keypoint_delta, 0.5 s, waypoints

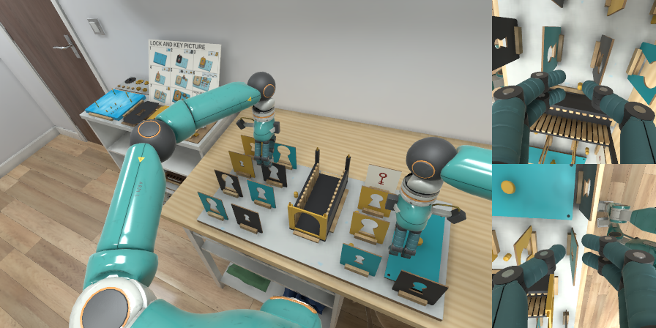R 238 610 314, -4 99 -10, -35 -11 -93, 18, tips 0 -18 146, 12 17 147, -12 17 147. L -32 613 620, -4 100 -9, 37 10 92, 18, tips 0 18 146, 12 -17 147, -12 -17 147. Base. Camera 798, -11 71 70, 99 16 0

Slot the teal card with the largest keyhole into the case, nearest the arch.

R500499500503501503499500495t500500500i500500500m500500500 L501500499500499502500500502t500500500i500500500m500500500 B585566447
